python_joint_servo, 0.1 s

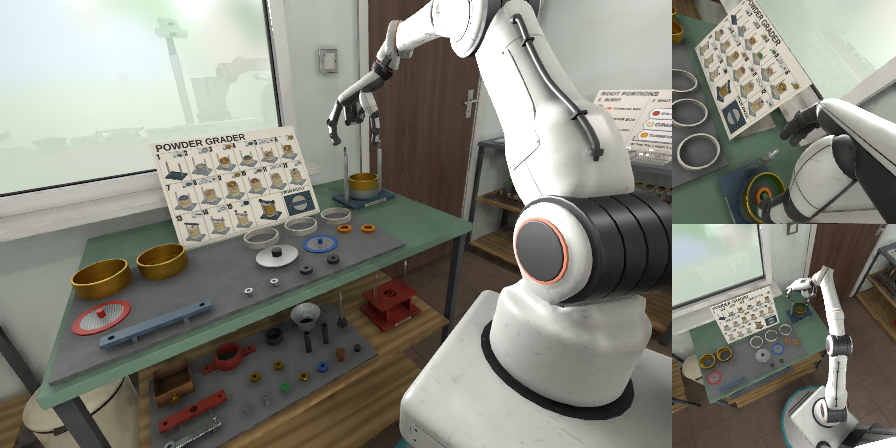R joints 39 38 55 9 84 -91, 687 -347 222, -2 0 -100, 93 37 -2, 104, tips 22 5 177, 33 130 178, 9 131 178, -14 57 93, -30 55 84. Torso joints 405. Base. Camera 56 403 392, 63 -64 -43, -73 -68 -6
arm.servo_j([0.680, 0.667, 0.956, 0.152, 1.471, -1.590])
arm.gripper.move(0.104)
arm.move_thumb(0.022, 0.005, 0.177)
arm.move_index(0.033, 0.130, 0.178)
arm.move_middle(0.009, 0.131, 0.178)
arm.move_ring(-0.014, 0.057, 0.093)
arm.move_little(-0.030, 0.055, 0.084)
torso.move(0.405)
base.move(0.000, 0.000, 0.000)

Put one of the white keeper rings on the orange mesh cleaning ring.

arm.servo_j([0.637, 0.517, 1.226, 0.224, 1.230, -1.433])
arm.move_thumb(0.022, 0.004, 0.177)
arm.move_index(0.033, 0.129, 0.178)
arm.move_middle(0.009, 0.129, 0.178)
arm.move_little(-0.030, 0.055, 0.085)
